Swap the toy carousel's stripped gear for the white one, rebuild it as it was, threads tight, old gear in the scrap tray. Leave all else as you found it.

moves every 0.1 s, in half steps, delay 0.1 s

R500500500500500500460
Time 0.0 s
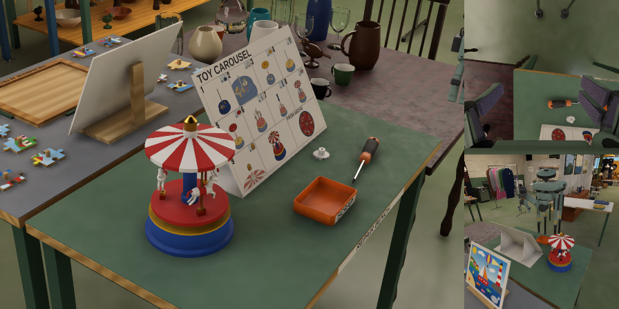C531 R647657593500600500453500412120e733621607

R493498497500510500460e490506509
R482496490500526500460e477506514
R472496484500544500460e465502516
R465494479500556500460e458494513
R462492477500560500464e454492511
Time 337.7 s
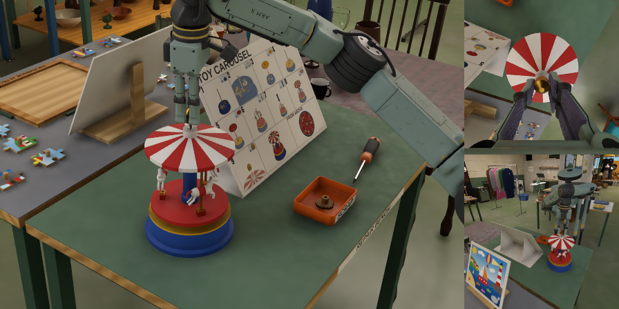C531 R487635515500600501477501403024e566615533

R500500500500496500500
R500502500500480500500
R499506502500466500500
R499508502500476500500
R500510500500492500500
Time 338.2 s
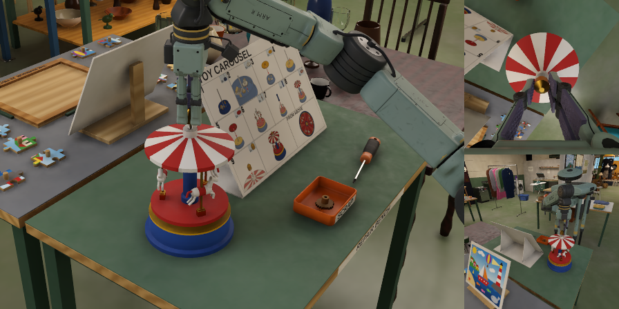C531 R487636516499600501493501400024e566615534

R500510500
R500508500
R499510502
R499510502
R499506502
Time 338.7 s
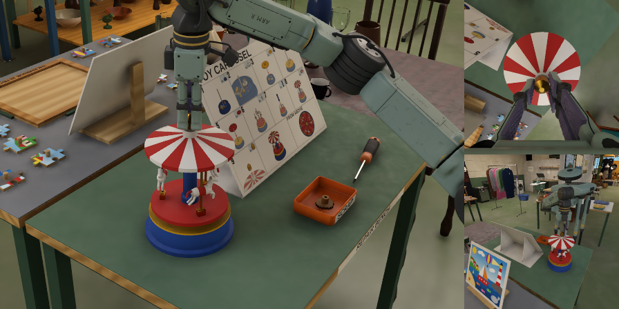C531 R487638515500600500494500400024e566617535

R499498502
hold
hold
hold
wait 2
R498498504500546500500
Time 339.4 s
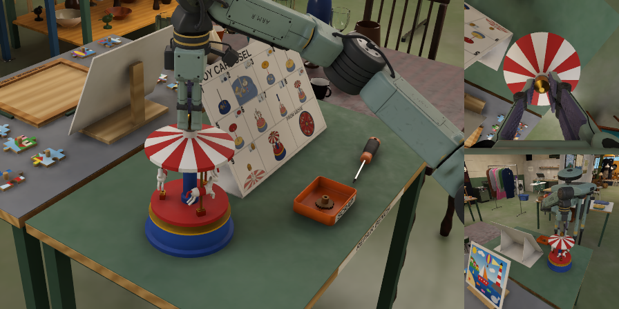C531 R487638515500600500494500400024e566617535

R498500504500594500500
R498500504502612501500
R498500504502614501500
R498500504502616501500
R498500504502612501500
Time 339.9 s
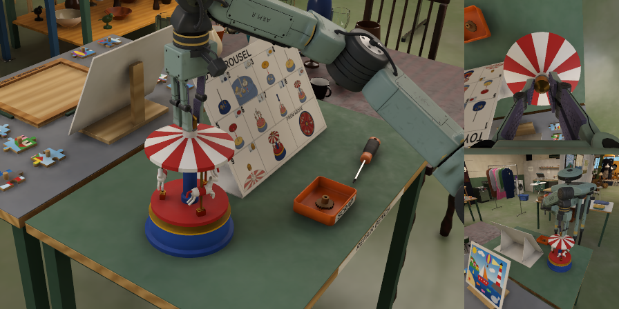C531 R487638515500600500420500440024e567615534

R498500504502614501500
R498500504502616501500
R498500504502614501500
R498500504501616498500
R498500504501616498500
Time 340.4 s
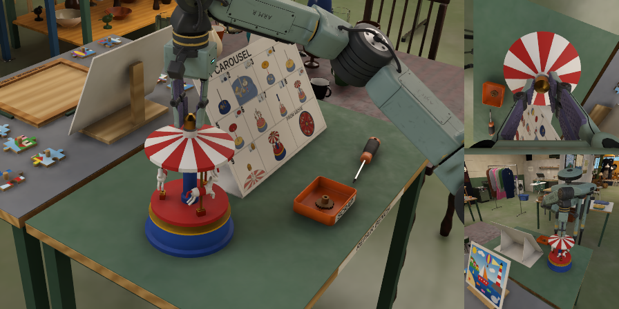C531 R487638515501600500409500541024e569611533

R498500504502614501500
R498500504502612501500
R498500504502612501500e503494497
R498500504502616501500
R498500504501616498500e500500500
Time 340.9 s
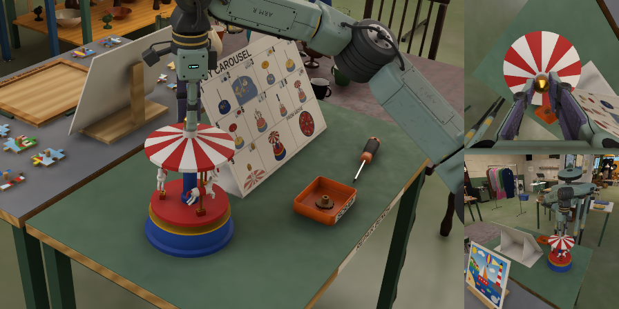C531 R487638515501600499491501600024e570609532

R498500504501616498500e499504502
R498500504502616501500e501502503
R498500504502614501500
R498500504503616499500e503498499
R498500504503614499500e499502502
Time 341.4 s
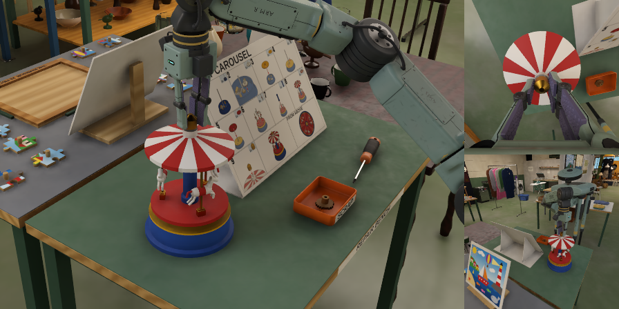C531 R487638515500600499584501555024e570608532

R498500504500614500500e501502503
R498500504500614500500e501500503
R498500504501614498500e500500500
R498500504500614500500e499500502
R498500504502606501510
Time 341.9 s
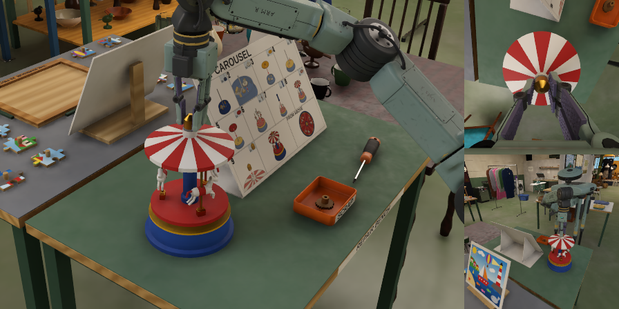C531 R487638515499600499588500453024e571608533

R498500504502566501500e498500499
R499500502500526500500
hold
R500498500500492500500
R500498500500452500500
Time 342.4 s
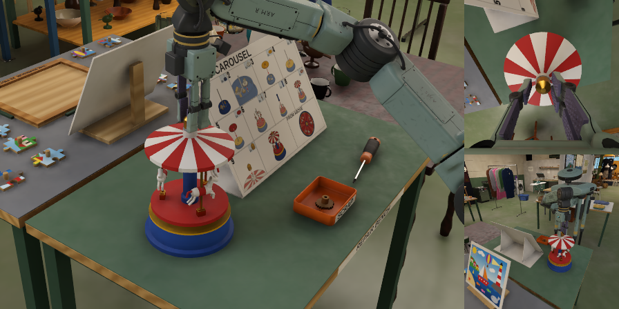C531 R487638516499600500564500423035e571609533

R500500500500410500500
R500502500500392500500
R500500500500388500500
R500500500500388500500
R499500497500388500500
